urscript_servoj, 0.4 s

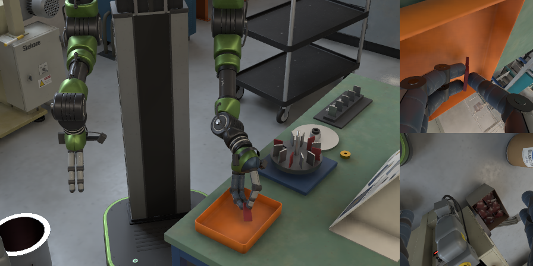R joints 10 -7 92 -3 -109 -5, 398 -283 73, 27 -5 -96, 96 -9 27, 126, tips 0 -75 146, 12 74 147, -12 74 147. L joints -13 -1 60 -126 -32 -19, 581 158 49, 70 -12 -71, 66 48 58, 1, tips 0 9 145, 12 -9 146, -12 -10 146. Torso joints 810. Base. Camera 1739 -213 1084, -82 17 -55, 21 98 0
servoj([0.1745, -0.1226, 1.6056, -0.0556, -1.9035, -0.0800]) # right
rq_move(0) # right
set_thumb([0.000, -0.075, 0.146]) # right
set_index([0.012, 0.074, 0.147]) # right
set_middle([-0.012, 0.074, 0.147]) # right
servoj([-0.2312, -0.0165, 1.0410, -2.2058, -0.5622, -0.3382]) # left
rq_move(252) # left
set_thumb([0.000, 0.009, 0.145]) # left
set_index([0.012, -0.009, 0.146]) # left
set_middle([-0.012, -0.010, 0.146]) # left
set_torso([0.810])
set_base([0.000, 0.000, 0.0000])

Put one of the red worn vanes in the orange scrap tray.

servoj([0.1746, -0.1232, 1.6065, -0.0556, -1.9035, -0.0801]) # right
servoj([-0.2279, -0.1029, 1.2370, -2.0523, -0.5017, -0.5189]) # left
rq_move(237) # left
set_thumb([0.000, 0.013, 0.145]) # left
set_index([0.012, -0.014, 0.146]) # left
set_middle([-0.012, -0.014, 0.146]) # left
set_base([0.000, 0.000, -0.0001])
